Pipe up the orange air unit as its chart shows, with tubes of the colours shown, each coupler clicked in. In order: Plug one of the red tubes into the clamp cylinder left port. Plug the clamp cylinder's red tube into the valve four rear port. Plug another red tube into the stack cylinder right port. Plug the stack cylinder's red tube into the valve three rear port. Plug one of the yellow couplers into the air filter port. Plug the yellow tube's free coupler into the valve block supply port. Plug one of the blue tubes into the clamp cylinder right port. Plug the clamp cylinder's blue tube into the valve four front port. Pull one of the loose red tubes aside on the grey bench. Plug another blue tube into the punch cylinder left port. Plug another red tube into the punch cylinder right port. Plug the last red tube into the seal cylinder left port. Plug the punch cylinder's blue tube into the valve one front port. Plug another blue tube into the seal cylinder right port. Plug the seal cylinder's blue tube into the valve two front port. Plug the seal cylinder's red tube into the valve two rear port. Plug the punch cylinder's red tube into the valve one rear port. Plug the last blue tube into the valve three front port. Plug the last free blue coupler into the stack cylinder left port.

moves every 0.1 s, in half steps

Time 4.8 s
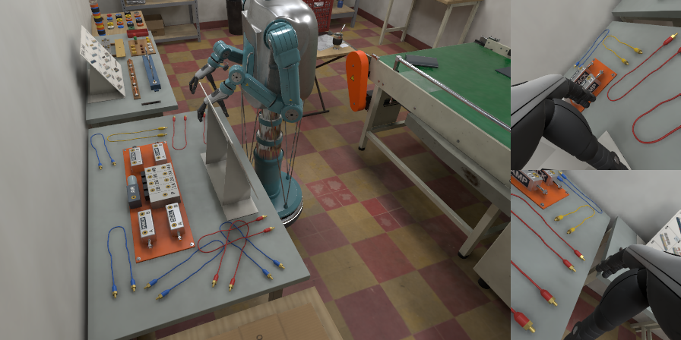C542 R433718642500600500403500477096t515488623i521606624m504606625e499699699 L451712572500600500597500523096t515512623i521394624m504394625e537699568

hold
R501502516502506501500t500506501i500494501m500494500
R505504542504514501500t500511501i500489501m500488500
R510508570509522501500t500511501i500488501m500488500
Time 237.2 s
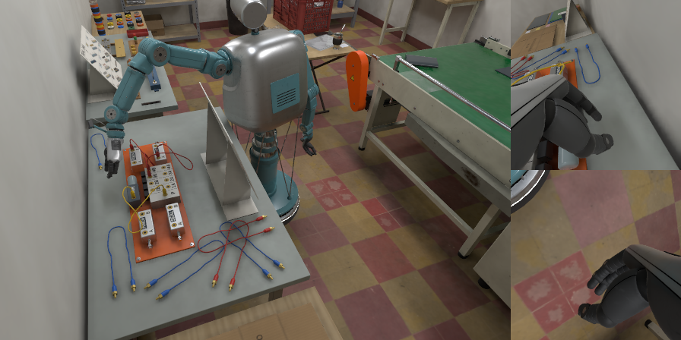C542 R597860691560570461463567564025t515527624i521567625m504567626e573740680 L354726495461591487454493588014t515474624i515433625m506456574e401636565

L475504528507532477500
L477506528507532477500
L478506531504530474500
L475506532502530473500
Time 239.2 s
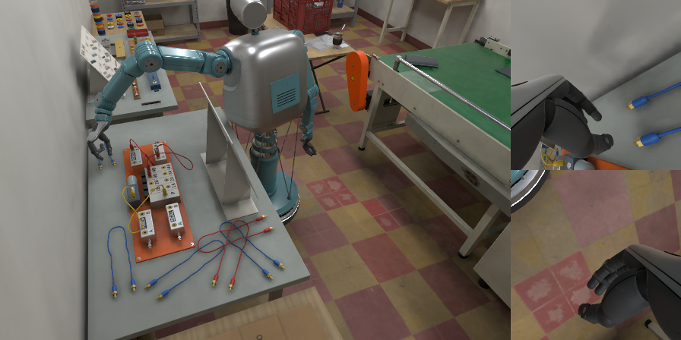C542 R597860691560570461463567564025t515527624i521567625m504567626e573740680 L339734529535588467560507580014t515474624i515433625m506456574e391644572

L497510529482530484500
L498510527482530484500
L499510525479530485500e491508510
L499512525479530487500e491510508
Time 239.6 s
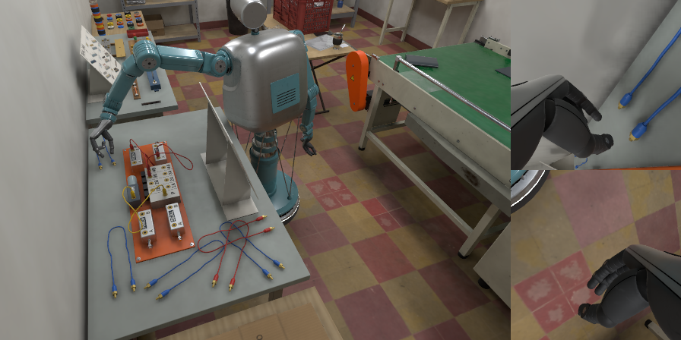C542 R597860691560570461463567564025t515527624i521567625m504567626e573740680 L338735534535577447576509564014t515474624i515433625m506456574e389645575

L503518524484524491500
L504522522490516493500
L504514514495508496500
L501506504
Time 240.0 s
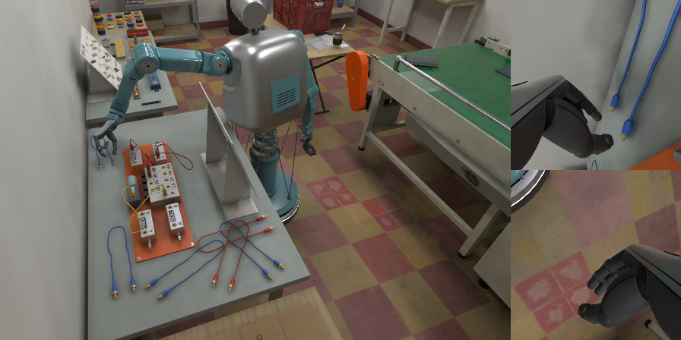C542 R597860691560570461463567564025t515527624i521567625m504567626e573740681 L339739538531571436585510553014t515474624i515433625m506456574e388647575

hold
hold
hold
L503516497500496500500
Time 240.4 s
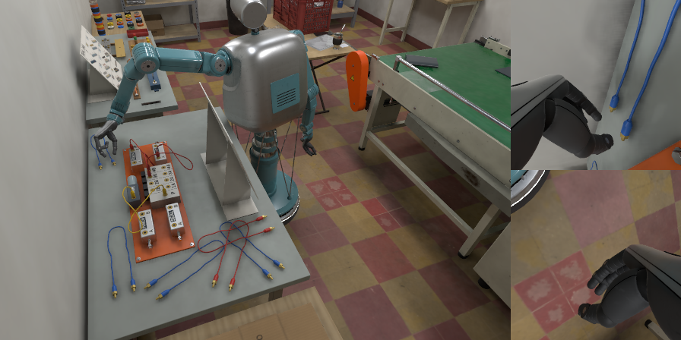C542 R597860691560570461463567564025t515527624i521567625m504567626e573740681 L339739538531571436584510553014t515474624i515433625m506456574e388647575

L506530495500492500500
L509536492
L509534492500496500500
L506526494
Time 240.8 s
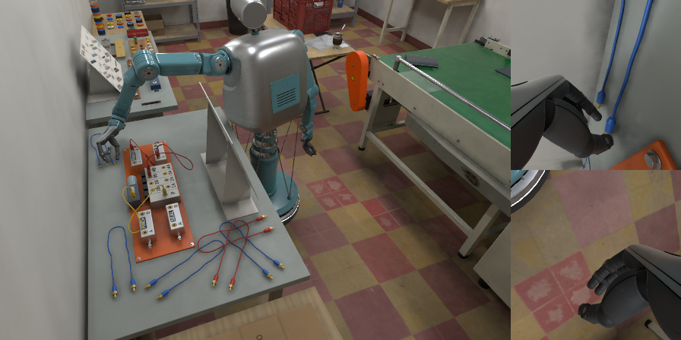C542 R597860691560570461463567564025t515527624i521567625m504567626e573740681 L341746537534570438582510556014t515474624i515433625m506456574e387654573

L501518496t501498500i500502500
L500514500t500496500i500504500
L500512500t500496500i500504500
Lt501496500i500505500
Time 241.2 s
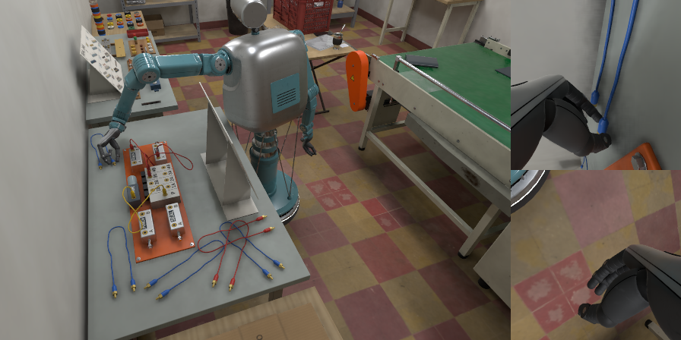C542 R597860691560570461463567564025t515527624i521567625m504567626e573740681 L341748537534570438582510556009t512471624i515437625m506456574e387657572

Lt502496500i500505500
Lt503496500i500505500
Lt504495500i501505500
Li501505500
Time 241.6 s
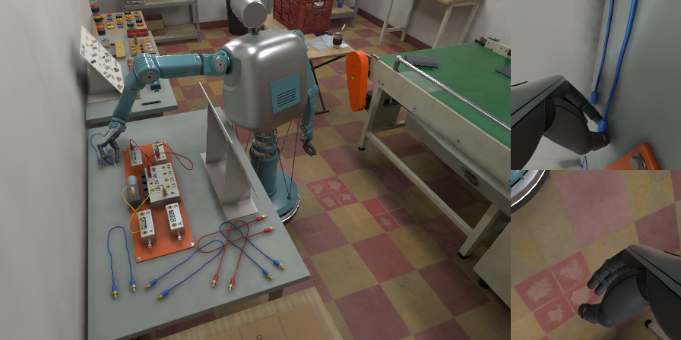C542 R597860691560570461463567564025t515527624i521567625m504567626e573740681 L341748537534570438582510556004t512468624i516442626m506456574e387657572

Lt503499500i500501500
L500498500t504494499i501506498m500500499
L500490500t504488496i502512495m500500497
L500474500t504486496i502513495
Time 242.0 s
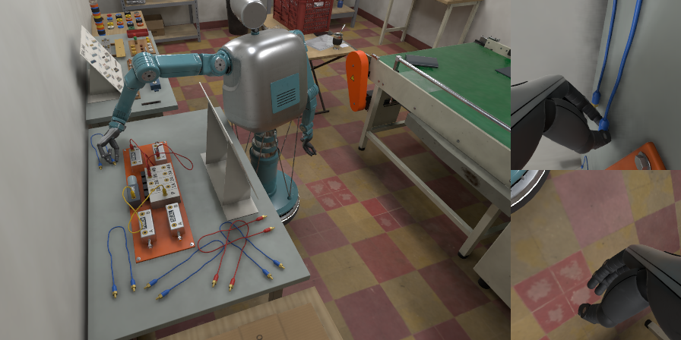C542 R597860691560570461463567564025t515527624i521567625m504567626e573740681 L341747537534570438582510556002t514468624i516444625m506456572e387656573

L500458500t501491497i501507497m500500497
L500446500t501493498i501505498m500500497
L500444500m500500497
L500452500i501506498m500500497
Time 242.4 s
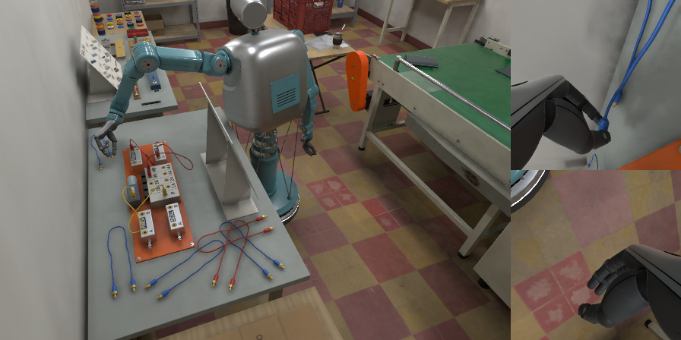C542 R597860691560570461463567564025t515527624i521567625m504567626e573740681 L341736537534571438582510556003t514467624i516443625m506456569e388646576

L503466499m500500497
L500482500
L500494500m500500497
hold
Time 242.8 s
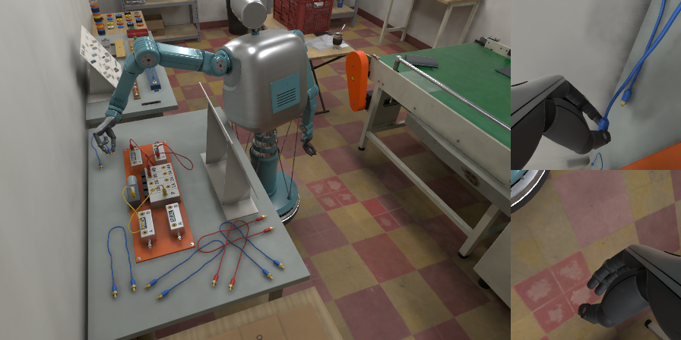C542 R597860691560570461463567564025t515527624i521567625m504567626e573740681 L341733537534571438582510556003t514467624i516443625m506456566e389642577

hold
hold
Lt500494498m500499499
hold
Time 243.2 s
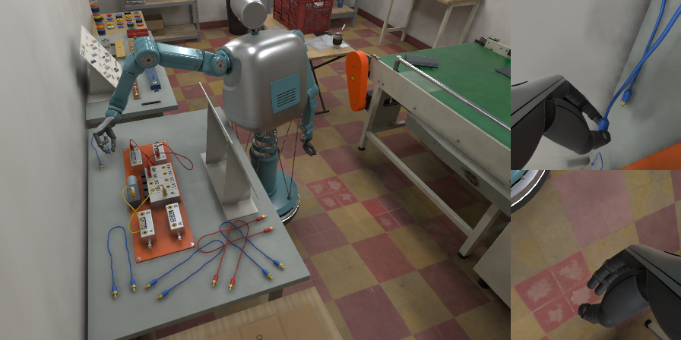C542 R597860691560570461463567564025t515527624i521567625m504567626e573740681 L341733537534571438582510556003t513468624i516443625m506455564e389642577

hold
hold
hold
hold
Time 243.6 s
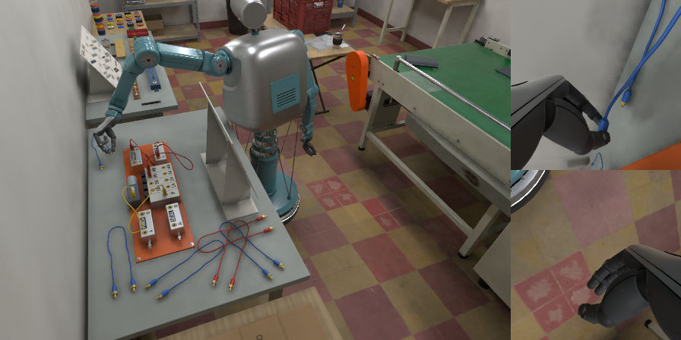C542 R597860691560570461463567564025t515527624i521567625m504567626e573740681 L341733537534570438582510556003t513468624i516443625m506455564e389642577

hold
hold
hold
hold
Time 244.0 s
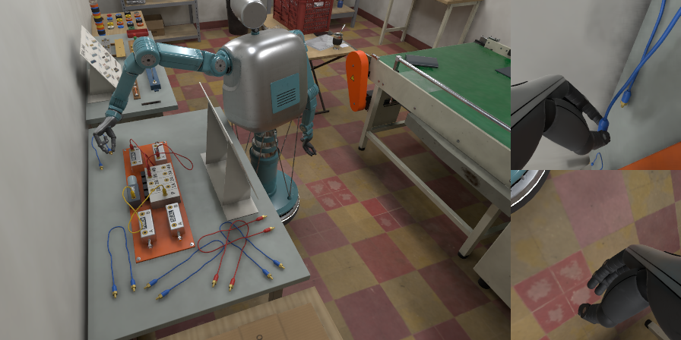C542 R597860691560570461463567564025t515527624i521567625m504567626e573740681 L341733537534570438582510556003t513468624i516443625m506455564e389642577

hold
hold
hold
hold
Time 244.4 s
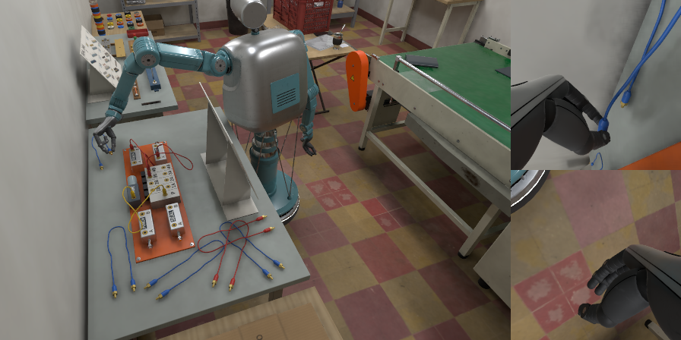C542 R597860691560570461463567564025t515527624i521567625m504567626e573740681 L341733537534570438582510556003t513468624i516443625m506455564e389642577

hold
hold
hold
hold
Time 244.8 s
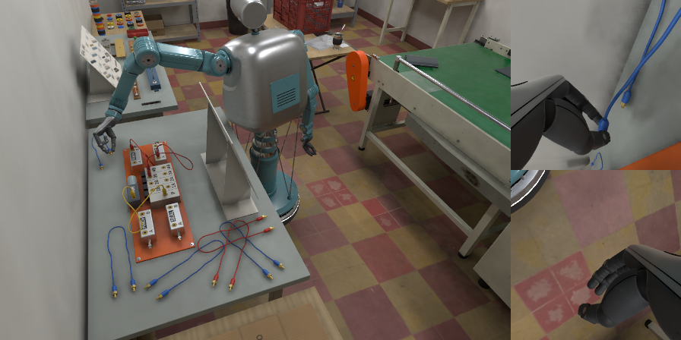C542 R597860691560570461463567564025t515527624i521567625m504567626e573740681 L341733537534570438582510556003t513468624i516443625m506455564e389642577

hold
hold
hold
hold
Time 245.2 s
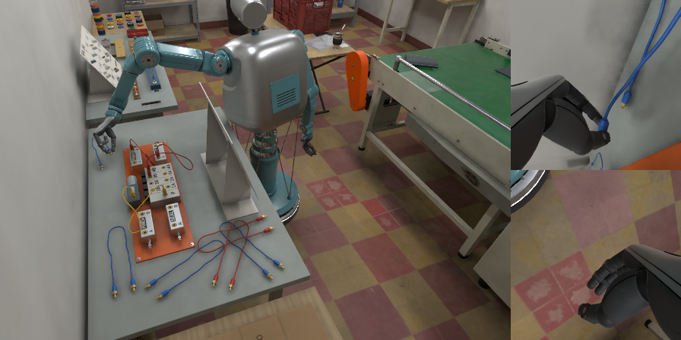C542 R597860691560570461463567564025t515527624i521567625m504567626e573740681 L341733537534570438582510556003t513468624i516443625m506455564e389642577

hold
hold
hold
hold
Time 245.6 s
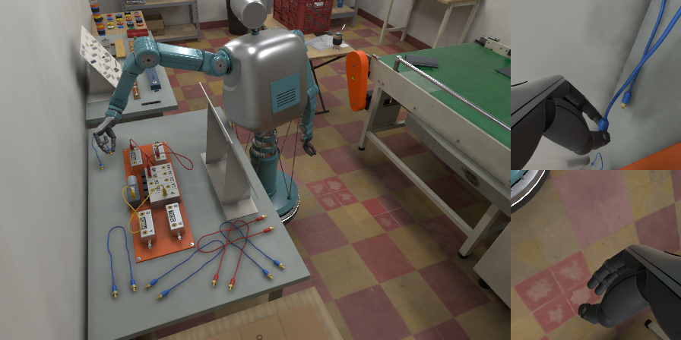C542 R597860691560570461463567564025t515527624i521567625m504567626e573740681 L341733537534570438582510556003t513468624i516443625m506455564e389642577

hold
Lt500494499
hold
hold
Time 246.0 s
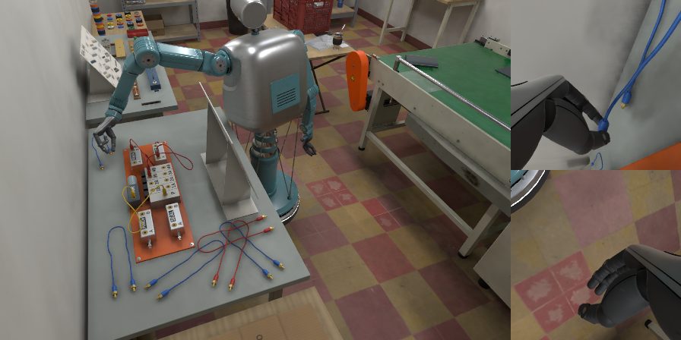C542 R597860691560570461463567564025t515527624i521567625m504567626e573740681 L341733537534570438582510556003t512468624i516443625m506455564e389642577

hold
hold
hold
hold
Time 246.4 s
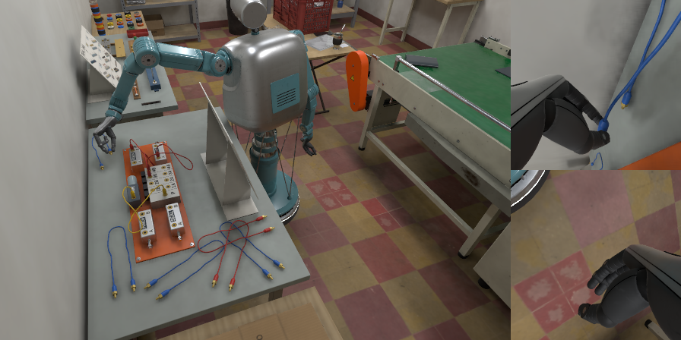C542 R597860691560570461463567564025t515527624i521567625m504567626e573740681 L341733537534570438582510556003t512468624i516443625m506455564e389642577

hold
hold
hold
hold
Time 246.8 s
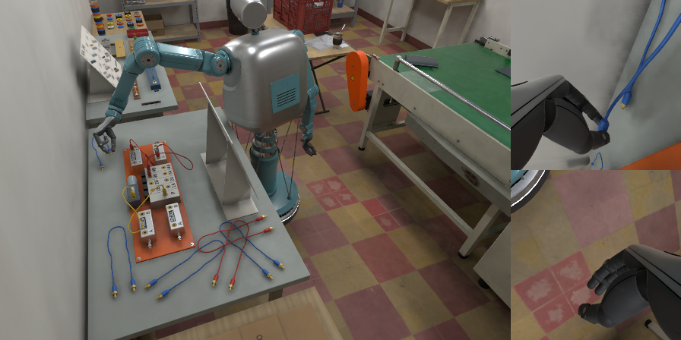C542 R597860691560570461463567564025t515527624i521567625m504567626e573740681 L341733537534570438582510556003t512468624i516443625m506455564e389642577

hold
hold
hold
hold
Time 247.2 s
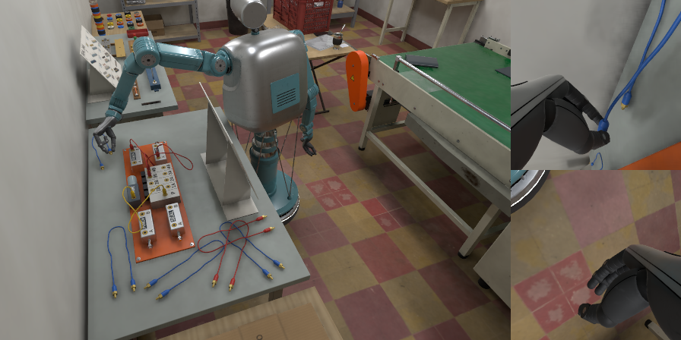C542 R597860691560570461463567564025t515527624i521567625m504567626e573740681 L341733537534570438582510556003t512468624i516443625m506455564e389642577

hold
hold
hold
hold
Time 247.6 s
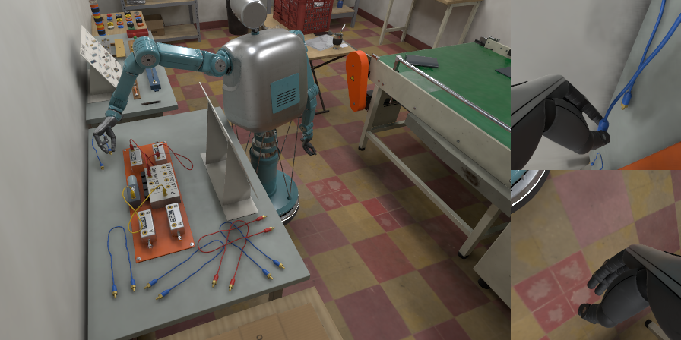C542 R597860691560570461463567564025t515527624i521567625m504567626e573740681 L341733537534570438582510556003t512468624i516443625m506455564e389642577

hold
hold
hold
hold
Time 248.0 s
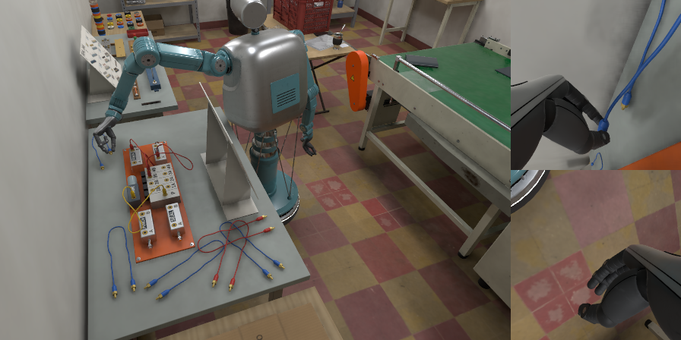C542 R597860691560570461463567564025t515527624i521567625m504567626e573740681 L341733537534570438582510556003t512468624i516443625m506455564e389642577

hold
hold
hold
hold
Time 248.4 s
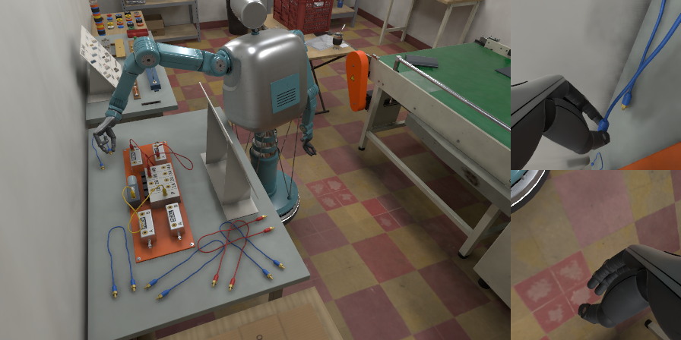C542 R597860691560570461463567564025t515527624i521567625m504567626e573740681 L341733537534570438582510556003t512468624i516443625m506455564e389642577

hold
hold
hold
hold
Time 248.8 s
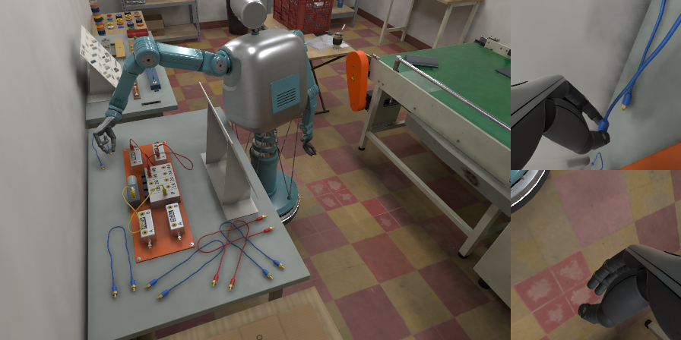C542 R597860691560570461463567564025t515527624i521567625m504567626e573740681 L341733537534570438582510556003t512468624i516443625m506455564e389642577

hold
hold
hold
hold
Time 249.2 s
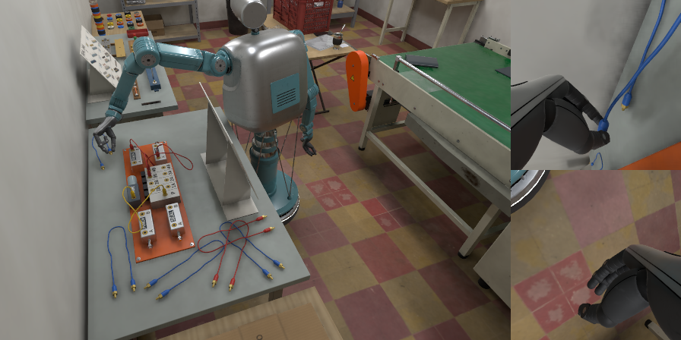C542 R597860691560570461463567564025t515527624i521567625m504567626e573740681 L341733537534570438582510556003t512468624i516443625m506455564e389642577

hold
hold
hold
hold
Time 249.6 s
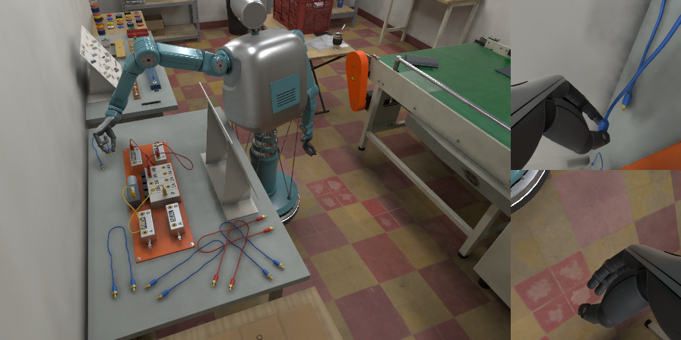C542 R597860691560570461463567564025t515527624i521567625m504567626e573740681 L341733537534570438582510556003t512468624i516443625m506455564e389642577

hold
Lt501493498
hold
hold
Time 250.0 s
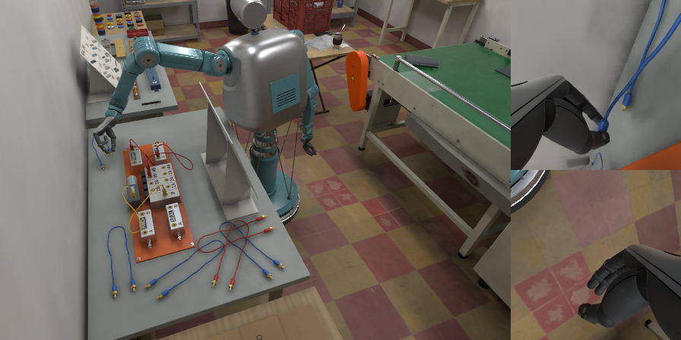C542 R597860691560570461463567564025t515527624i521567625m504567626e573740681 L341733537534570438582510556003t512467624i516443625m506455564e389642577

hold
hold
hold
hold
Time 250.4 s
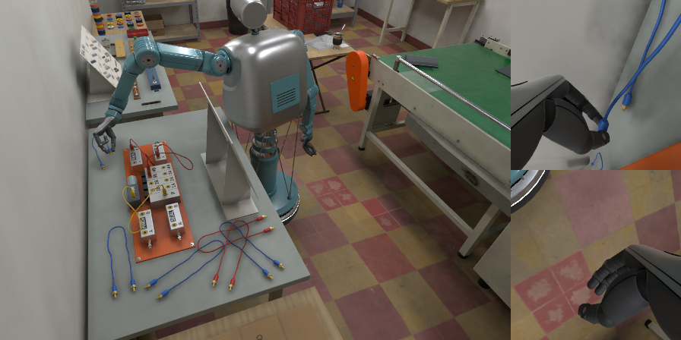C542 R597860691560570461463567564025t515527624i521567625m504567626e573740681 L341733537534570438582510556003t512467624i516443625m506455564e389642577

hold
hold
hold
hold
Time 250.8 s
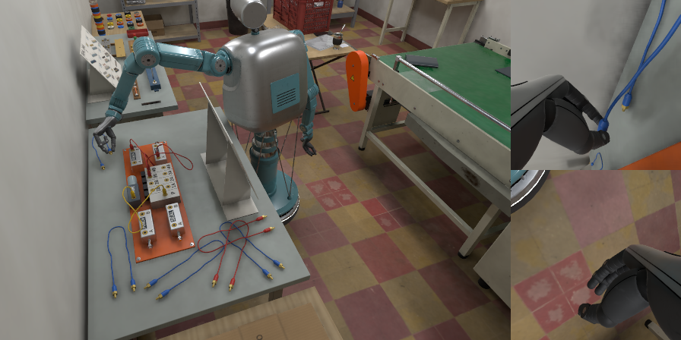C542 R597860691560570461463567564025t515527624i521567625m504567626e573740681 L341733537534570438582510556003t512467624i516443625m506455564e389642577

hold
hold
hold
hold
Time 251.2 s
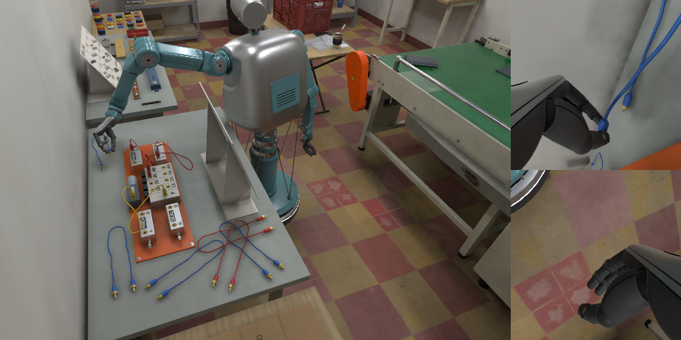C542 R597860691560570461463567564025t515527624i521567625m504567626e573740681 L341733537534570438582510556003t512467624i516443625m506455564e389642577

hold
hold
hold
hold
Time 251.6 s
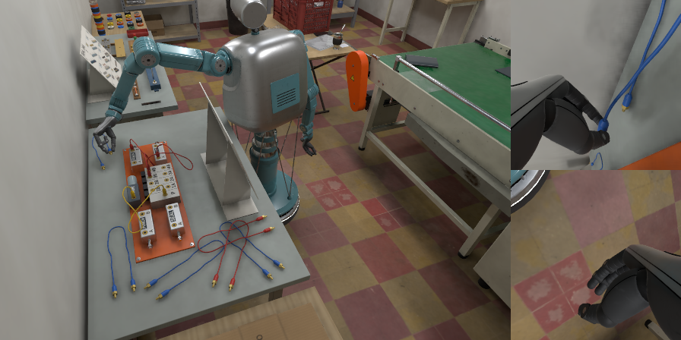C542 R597860691560570461463567564025t515527624i521567625m504567626e573740681 L341733537534570438582510556003t512467624i516443625m506455564e389642577

hold
hold
hold
hold
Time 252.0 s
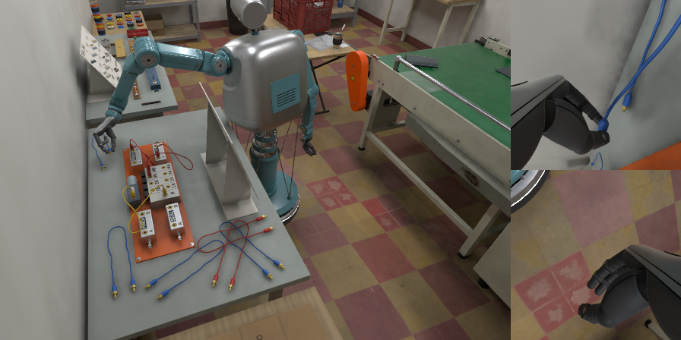C542 R597860691560570461463567564025t515527624i521567625m504567626e573740681 L341733537534570438582510556003t512467624i516443625m506455564e389642577

hold
hold
hold
hold
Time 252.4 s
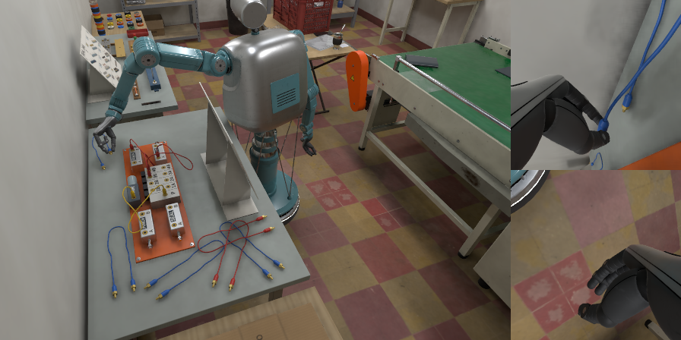C542 R597860691560570461463567564025t515527624i521567625m504567626e573740681 L341733537534570438582510556003t512467624i516443625m506455564e389642577

hold
hold
hold
hold
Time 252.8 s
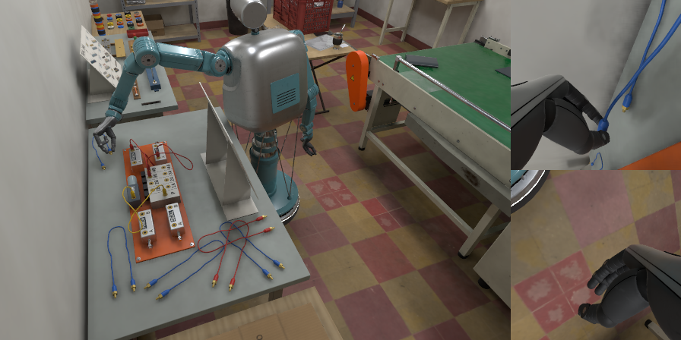C542 R597860691560570461463567564025t515527624i521567625m504567626e573740681 L341733537534570438582510556003t512467624i516443625m506455564e389642577

hold
hold
hold
hold
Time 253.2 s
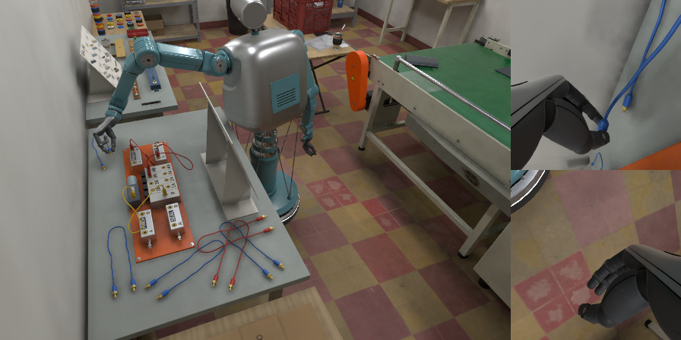C542 R597860691560570461463567564025t515527624i521567625m504567626e573740681 L341733537534570438582510556003t512467624i516443625m506455564e389642577

hold
hold
hold
hold
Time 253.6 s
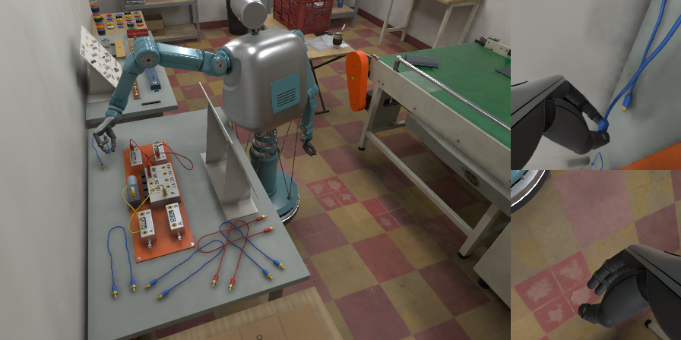C542 R597860691560570461463567564025t515527624i521567625m504567626e573740681 L341733537534570438582510556003t512467624i516443625m506455564e389642577

hold
hold
hold
hold
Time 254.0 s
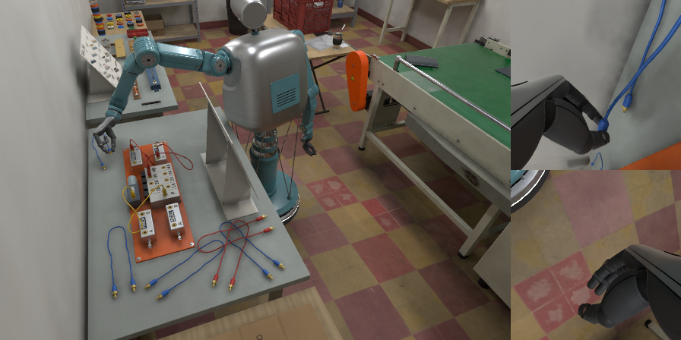C542 R597860691560570461463567564025t515527624i521567625m504567626e573740681 L341733537534570438582510556003t512467624i516443625m506455564e389642577

hold
hold
hold
hold
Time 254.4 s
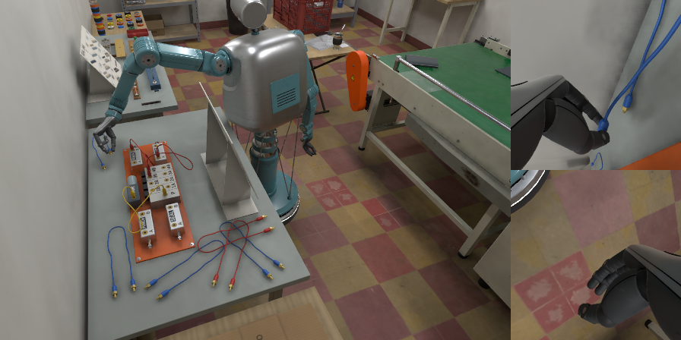C542 R597860691560570461463567564025t515527624i521567625m504567626e573740681 L341733537534570438582510556003t512467624i516443625m506455564e389642577

Lt502493498
hold
hold
hold
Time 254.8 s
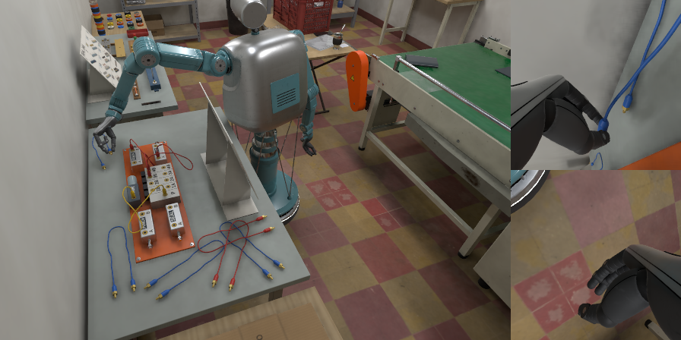C542 R597860691560570461463567564025t515527624i521567625m504567626e573740681 L341733537534570438582510556003t512467624i516443625m506455564e389642577

hold
hold
hold
hold
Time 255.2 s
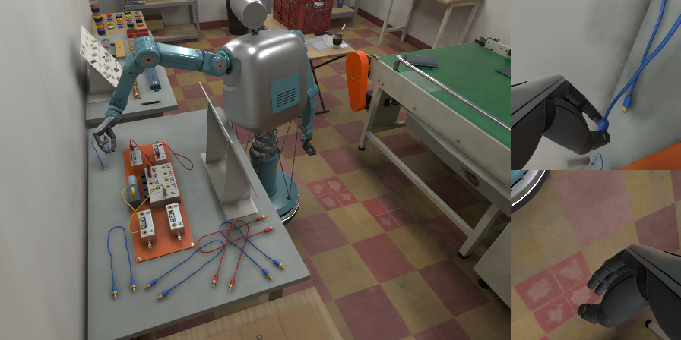C542 R597860691560570461463567564025t515527624i521567625m504567626e573740681 L341733537534570438582510556003t512467624i516443625m506455564e389642577

hold
hold
hold
hold
